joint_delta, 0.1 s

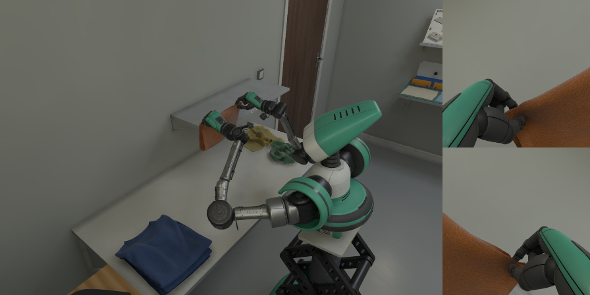R joints 62 18 -21 119 5 -76 27, 589 -122 505, 82 7 -57, 56 5 83, 0, tips 16 43 122, 15 61 126, 7 45 62, -10 43 56, -22 42 51. L joints 83 45 -48 119 19 -70 56, 587 120 505, 82 -8 -57, -57 6 -82, 0, tips 18 -43 122, 17 -61 126, 7 -45 63, -10 -43 56, -22 -42 51. Torso joints 261. Base. Camera -296 1048 1170, 55 -64 -53, -77 -64 -2

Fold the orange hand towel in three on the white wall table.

R527492502480503502494500t502520489i506471487m500500501r499500500l500500500 L515488506481500507489500t500479490i504528487m500500501r499500500l501500500 B500500500
